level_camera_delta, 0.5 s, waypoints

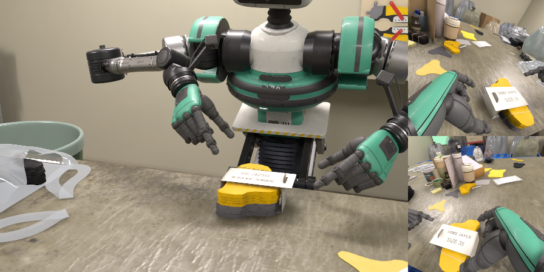R 34 249 785, 63 74 -22, -32 -1 -95, 66, tips 14 -8 124, 15 102 125, 6 43 74, -10 40 66, -22 39 60. L 218 293 722, -79 56 27, 32 -1 95, 56, tips 15 2 125, 15 -96 126, 6 -44 74, -10 -41 66, -22 -39 59. Base. Camera 365, 0 29 96, 100 1 0

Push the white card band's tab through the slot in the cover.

R450454544500500498505t500496500i500504499m500500500r500500499l501500500 L556450508493499479514t500511499i500491498m499500500r500500500l500500500 B500500500
